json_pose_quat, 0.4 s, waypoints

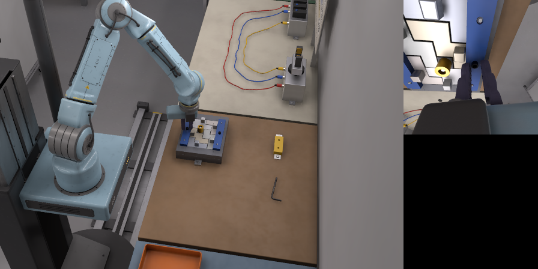R 382 259 913, 0 0 -100, -96 -28 0, 15. Base. Camera 611 -1035 2163, -10 71 -70, 99 16 2
{"arm": {"position": [0.382, 0.259, 0.913], "rotation": [0.000, -0.799, 0.601, 0.001], "gripper": 0.015}, "base": [0.000, 0.000, 0.000]}

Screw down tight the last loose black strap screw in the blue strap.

{"arm": {"position": [0.376, 0.261, 0.914], "rotation": [0.001, -0.986, 0.164, 0.001]}}
